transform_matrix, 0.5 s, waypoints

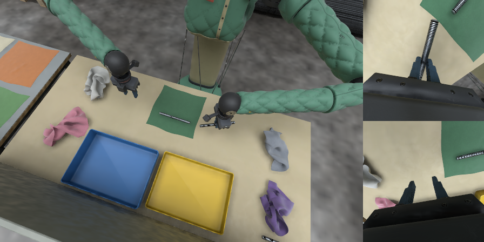R 637 -269 145, 0 0 -100, 1 100 0, 44. L 626 182 88, 0 0 -100, -90 -43 0, 16. Base. Camera 988 84 847, -39 -9 -92, -31 95 4
right matrix: -1.000 0.005 0.004 0.637 0.005 1.000 -0.001 -0.269 -0.004 -0.001 -1.000 0.145; gripper: 0.044
left matrix: 0.428 -0.904 -0.005 0.626 -0.904 -0.428 -0.001 0.182 -0.001 0.005 -1.000 0.088; gripper: 0.016
base: 0.000 0.000 0.000

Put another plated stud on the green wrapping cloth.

right matrix: -1.000 0.005 0.004 0.637 0.005 1.000 -0.002 -0.270 -0.004 -0.002 -1.000 0.145
left matrix: 0.043 -0.999 -0.005 0.603 -0.999 -0.043 0.004 -0.010 -0.004 0.005 -1.000 0.053; gripper: 0.000
